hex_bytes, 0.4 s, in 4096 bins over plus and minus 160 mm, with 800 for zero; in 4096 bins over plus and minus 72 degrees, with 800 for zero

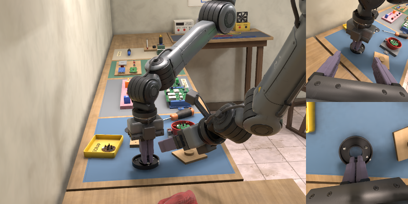R -37 514 970, 0 100 0, 96 0 29, 6. L 46 412 865, -54 50 68, 78 -1 63, 80. Base. Camera 544, -1 33 94, 100 4 0

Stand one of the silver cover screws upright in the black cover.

8058008208038007FFED5800800800800800800265800800800
